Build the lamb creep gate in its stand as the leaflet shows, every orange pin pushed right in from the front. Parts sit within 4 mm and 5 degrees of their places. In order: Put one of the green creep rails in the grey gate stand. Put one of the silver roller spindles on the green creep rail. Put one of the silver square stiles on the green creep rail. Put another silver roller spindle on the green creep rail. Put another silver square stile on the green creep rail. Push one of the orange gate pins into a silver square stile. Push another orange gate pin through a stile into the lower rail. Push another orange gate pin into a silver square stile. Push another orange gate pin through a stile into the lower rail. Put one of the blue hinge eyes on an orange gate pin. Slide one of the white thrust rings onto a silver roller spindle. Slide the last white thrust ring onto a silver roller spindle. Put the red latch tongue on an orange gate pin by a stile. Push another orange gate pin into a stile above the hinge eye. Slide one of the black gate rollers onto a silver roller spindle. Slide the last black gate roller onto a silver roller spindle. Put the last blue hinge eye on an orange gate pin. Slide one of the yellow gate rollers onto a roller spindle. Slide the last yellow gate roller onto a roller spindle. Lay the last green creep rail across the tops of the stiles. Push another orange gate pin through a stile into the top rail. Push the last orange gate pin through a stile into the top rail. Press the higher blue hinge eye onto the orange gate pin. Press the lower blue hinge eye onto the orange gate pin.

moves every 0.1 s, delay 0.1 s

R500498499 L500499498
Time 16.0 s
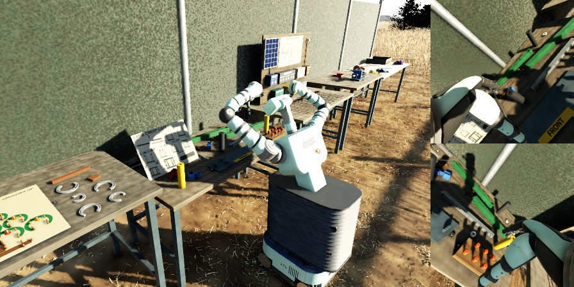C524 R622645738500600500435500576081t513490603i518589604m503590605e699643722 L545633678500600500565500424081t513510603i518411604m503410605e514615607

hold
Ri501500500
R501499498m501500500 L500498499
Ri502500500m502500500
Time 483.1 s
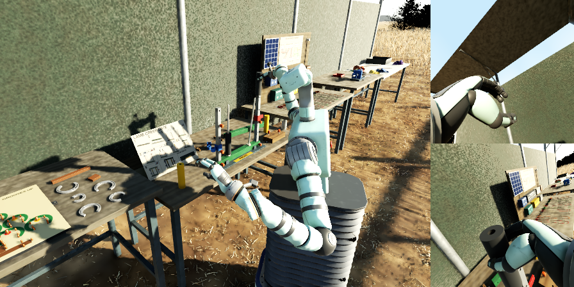C524 R573584710418544536541501591035t512515604i520562605m505564606e627633663 L485605440431522569539591511033t513483604i520438605m506438605e581661416

R500498498t503515497m500492498
R495499495
R490500492499500499500
R488501491
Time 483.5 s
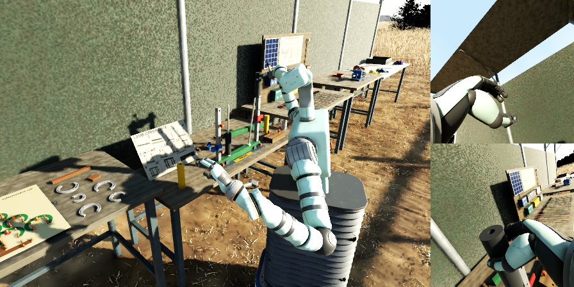C524 R571584709418545536541501591035t513515605i520562605m505564606e627632663 L485605440431522569539591511033t513483604i520438605m506438605e581661416

R488501491499499499500
R493503493
R498505496499500500500
R501505499
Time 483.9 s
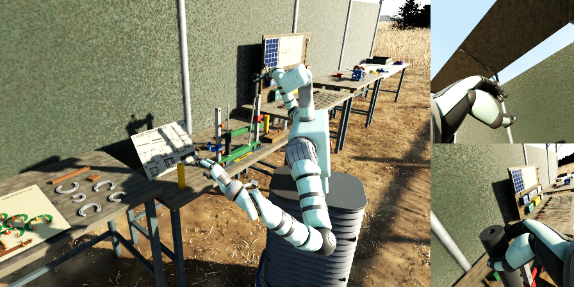C524 R567587706419546535541502591035t513515605i520562605m505564606e627632663 L485605440431522569539591511033t513483604i520438605m506438605e581661416

R501504499
R501503499
R501503499
R501504499
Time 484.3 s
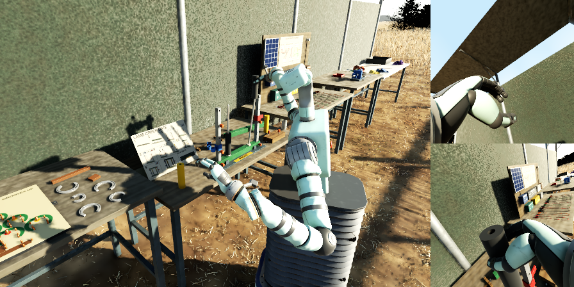C524 R567589706419547535541502591035t513515605i520562605m505564606e627634662 L485605440431522569539591511033t513483604i520438605m506438605e581661416

R501504499
R501502500
hold
R502498499
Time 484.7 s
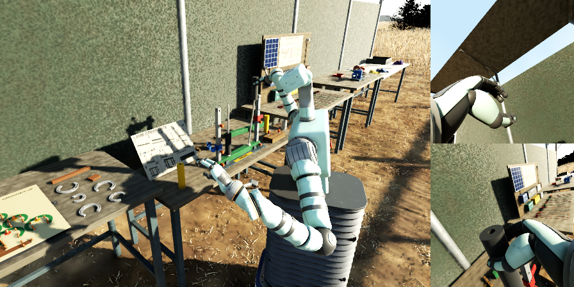C524 R567591706419547535541502591035t513515605i520562605m505564606e627636662 L485605440431522569539591511033t513483604i520438605m506438605e581661416

hold
R501500499
R498510498501500500500
R495522498502500499500
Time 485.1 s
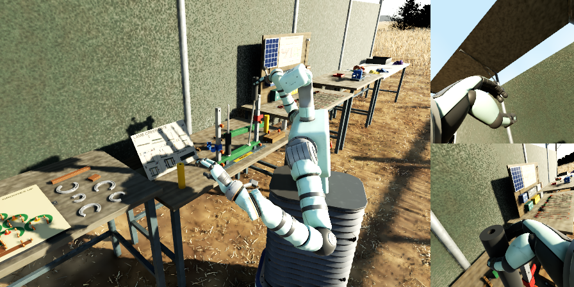C524 R566593706419546535541501591035t513515604i520562605m505564606e627638661 L485605440431522569539591511033t513483604i520438605m506438605e581661416

R492530499
R490533499
R491535499
R493537499
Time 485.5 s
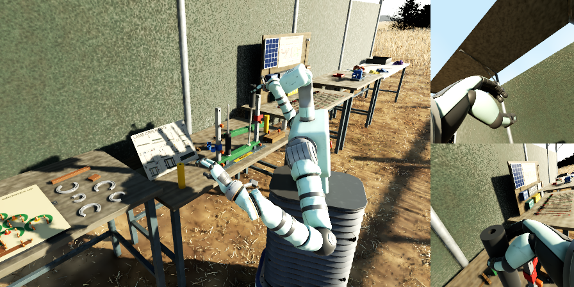C524 R562608706419547536541500591035t513515605i520562605m505564606e628650656 L485605440431522569539591511033t513483604i520438605m506438605e581661416

R496539499
R499542500
R500544500
R499544499e515523478
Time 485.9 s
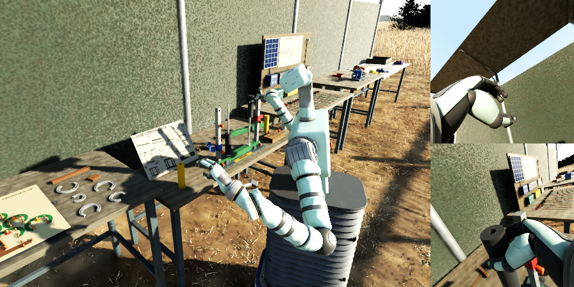C524 R560628706419547536541500591035t513515604i520562605m505563606e632663647 L485605440431522569539591511033t513483604i520438605m506438605e581661416

R499544499e515520478
R500544500e513519478
R500543500e512517479
R499543499e510515479
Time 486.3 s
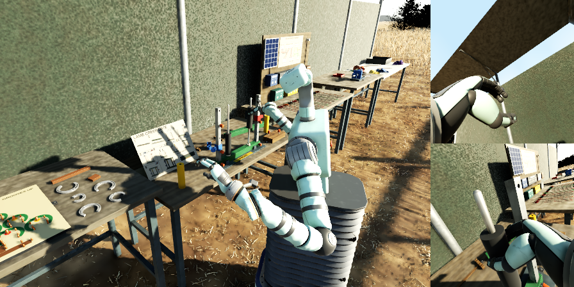C524 R560648706419547536541500591035t513515604i520562605m505563606e638671637 L485605440431522569539591511033t513483604i520438605m506438605e581661416

R499544499e508514480
R499543500e507512481
R499540500e505511483
R500535499e503509485
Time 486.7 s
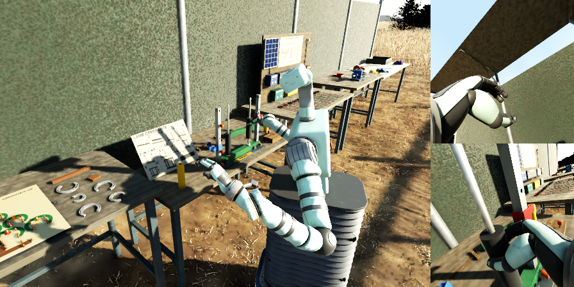C524 R559668706419547536540500591035t513515604i520562605m505563606e641677629 L485605440431522569539591511033t513483604i520438605m506438605e581661416

R501524499e502506490
R501512500e501503495
R501504500e500501498
Re500500499
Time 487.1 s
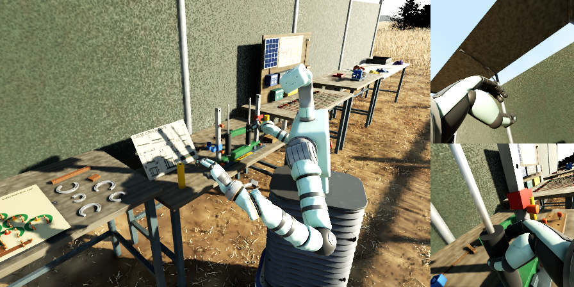C524 R559676706419547536540500591035t513515604i520562605m505563606e641678626 L485605440431522569539591511033t513483604i520438605m506438605e581661416

hold
hold
hold
hold
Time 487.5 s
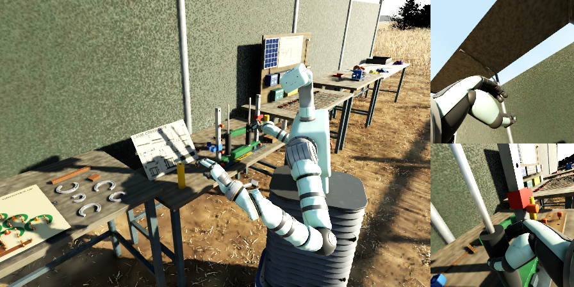C524 R559676706419547536540500591035t513515604i520562605m506563606e641678626 L485605439431522569539591511033t513483604i520438605m506438605e581661416

hold
Rt501508499i499496499m500495499
Rt500501500i500499500m500499500
Rt500499500i500501500m500501500
Rt500499500i500502500m500502500
R501499500t500499500i500502500m500502500
Rt500498500i500503500m500503500
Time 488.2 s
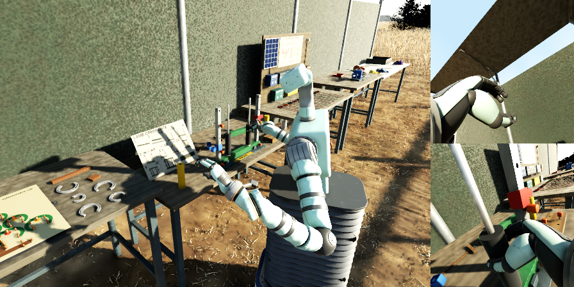C524 R559676706419547536541500591040t513513605i520564605m506566606e641678626 L485605439431522569539591511033t513483604i520438605m506438605e581661416

Rt500493500i500508500m500507500
Rt500490500i500511500m500510500
Rt500492500
Rm500504499
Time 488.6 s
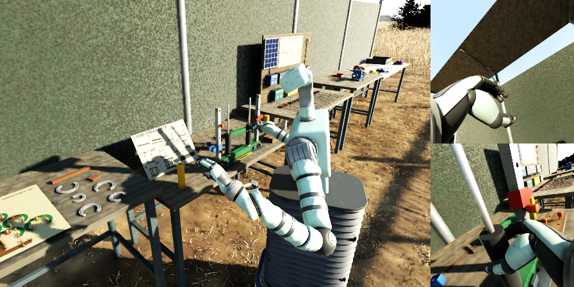C524 R559676706419547536541500591058t513504605i520574606m506575606e641678626 L485605439431522569539591511033t513483604i520438605m506438605e581661416

hold
hold
R503498499
R508498497
R515498494
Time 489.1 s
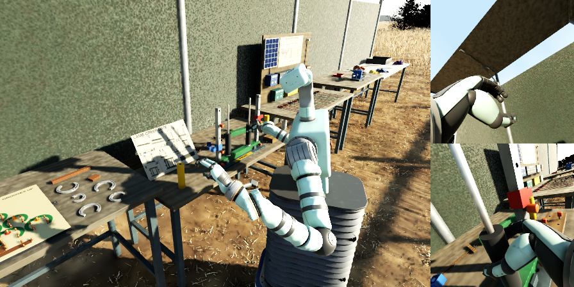C524 R559676706419547536541500591061t513503605i520575605m506576605e642678625 L485605439431522569539591511033t513483604i520438605m506438605e581661416

R523498490
R526495488501499500500e528494489
R523486489503497498500
R516475490506494495500
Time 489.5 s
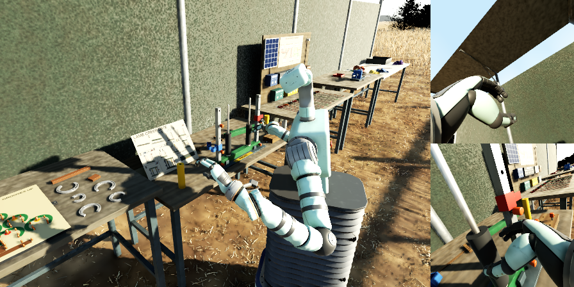C524 R569674701419547535539499592061t513503605i520575605m506576605e653676621 L485605439431522569539591511033t513483604i520438605m506438605e581661416

R508465490508490492500
R502461491510488491500e524470521
R498464491510488491500e520469522
R495468491510488490500e515470520
